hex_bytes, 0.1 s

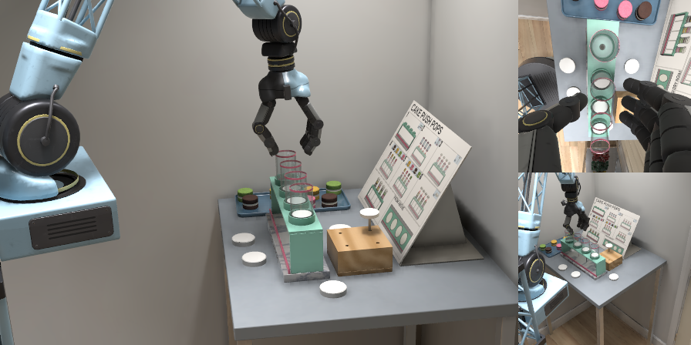R 49 517 1677, 7 100 2, 99 -7 10, 53, tips 0 -39 176, 30 37 178, 0 37 179, -30 37 178. Base. Camera 761, -1 33 94, 100 4 0

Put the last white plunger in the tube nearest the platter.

7A189180D800800800A56800800800800800800800800800800800800800800800
